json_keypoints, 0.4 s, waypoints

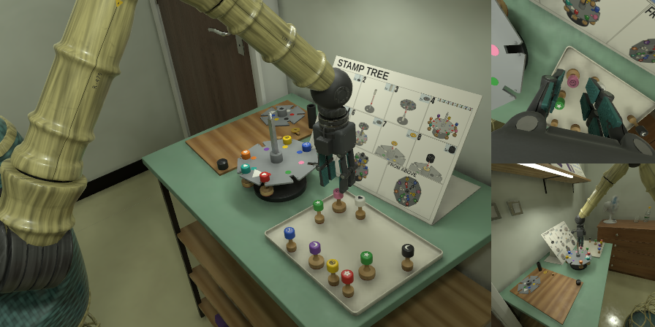R 711 -362 97, 0 0 -100, 8 -100 0, 40. Base. Camera -14 -983 779, 51 67 -54, 73 -67 -15
{"arm": {"points": [710.7, -361.9, 216.6, 708.7, -331.9, 96.6, 713.6, -392.2, 96.7]}, "base": [0.0, 0.0, 0.000]}

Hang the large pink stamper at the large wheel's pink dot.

{"arm": {"points": [710.3, -362.0, 186.1, 708.3, -332.1, 66.0, 713.2, -392.3, 66.1]}}
